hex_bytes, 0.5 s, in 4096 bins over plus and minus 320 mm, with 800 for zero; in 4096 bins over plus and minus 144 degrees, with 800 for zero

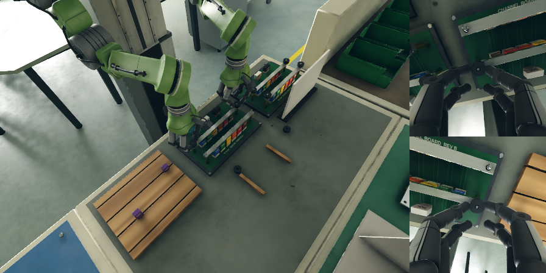R -94 560 375, 0 100 0, -45 0 -89, 21, tips 19 -19 146, 18 18 147, -18 18 146, -18 -18 146. L 63 560 540, 0 100 0, -88 0 -48, 21, tips 18 18 146, 18 -19 147, -18 -19 146, -18 18 146. Base. Camera 1492, -6 82 57, 100 7 0

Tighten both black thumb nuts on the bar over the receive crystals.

8087D18018037F994FFA68008517DB80077F7C18007857C680087B7C680C7CF8018017FF94CF878007C37E180085C7D68008617DA80079F7D3800800800
